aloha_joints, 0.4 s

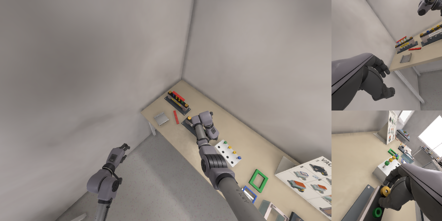R joints 30 -1 39 -26 -97 138, 468 -351 107, 0 0 -100, -69 -72 0, 35, tips 14 21 125, 23 72 125, 5 72 125, -11 40 66, -27 38 59. L joints -38 9 127 22 -33 -18, 325 255 208, 33 -9 -94, -91 24 -34, 38, tips 15 -20 125, 23 -73 125, 5 -73 125, -11 -40 66, -27 -37 59. Torso joints 723. Base. Head 0 62. Camera 225 0 968, 47 0 -88, 0 -100 0
[-0.658, 0.160, 2.213, 0.385, -0.576, -0.311, 0.39, 0.015, -0.020, 0.125, 0.023, -0.073, 0.125, 0.005, -0.073, 0.125, -0.011, -0.040, 0.066, -0.027, -0.037, 0.059, 0.531, -0.023, 0.679, -0.461, -1.687, 2.412, 0.37, 0.014, 0.021, 0.125, 0.023, 0.072, 0.125, 0.005, 0.072, 0.125, -0.011, 0.040, 0.066, -0.027, 0.038, 0.059, 0.723, 0.000, 0.000, 0.000, -0.001, 1.081]

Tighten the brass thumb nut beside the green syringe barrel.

[-0.658, 0.159, 2.213, 0.385, -0.576, -0.312, 0.39, 0.015, -0.021, 0.125, 0.022, -0.073, 0.125, 0.005, -0.073, 0.125, -0.011, -0.040, 0.066, -0.027, -0.037, 0.059, 0.183, -0.049, 1.154, -0.720, -1.305, 1.603, 0.37, 0.015, 0.022, 0.125, 0.023, 0.071, 0.125, 0.005, 0.073, 0.125, -0.011, 0.040, 0.066, -0.027, 0.038, 0.059, 0.723, 0.000, 0.000, 0.000, -0.002, 1.081]
